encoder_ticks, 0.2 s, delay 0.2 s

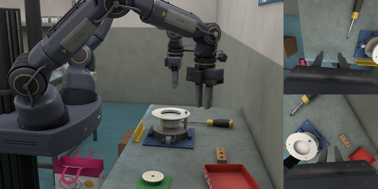R joints -15 52 10 68 -28 71 -21, 568 -46 148, 1 0 -100, 81 -58 1, 22. L joints 13 24 11 101 -29 57 13, 453 273 143, 0 0 -100, -2 -100 0, 47. Torso joints 505. Base. Camera 543 -1013 415, -17 95 -24, 98 18 0
1879,2640,2161,2819,1724,2851,1809,22,2194,2323,2174,3202,1714,2701,2193,47,505,0,0,2048

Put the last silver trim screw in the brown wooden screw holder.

1797,2626,2165,2905,1731,2813,1919,22,2194,2324,2174,3201,1714,2701,2194,47,505,0,0,2048
